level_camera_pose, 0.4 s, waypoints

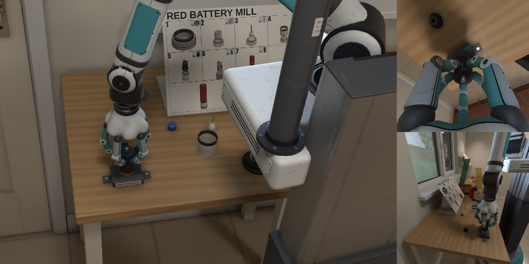R -92 1060 1055, 0 100 0, 26 0 -97, 36, tips 0 -24 147, 24 -8 146, 16 21 147, -15 22 146, -25 -8 146. Base. Camera 1149, 6 68 73, 100 -8 0
R477765514500600500526500403036t500500500i500500500m500500500r500500500l500500500 B500500500

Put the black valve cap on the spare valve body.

R477765513500600500444500417021t500512495i487508493m490487493r507486493l511504494
